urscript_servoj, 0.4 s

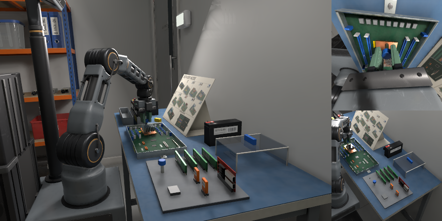R joints -54 23 92 0 66 128, 339 387 65, 0 0 -100, 96 28 0, 21. Torso joints 402. Base. Camera 152 -783 362, 24 95 -21, 97 -25 -3
servoj([-0.9448, 0.4014, 1.5976, 0.0009, 1.1440, 2.2322])
rq_move(197)
set_torso([0.402])
set_base([0.000, 0.000, 0.0000])

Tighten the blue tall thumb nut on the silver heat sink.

servoj([-0.9415, 0.4014, 1.5949, 0.0018, 1.1462, 2.9169])
rq_move(156)
set_base([0.000, 0.000, -0.0001])
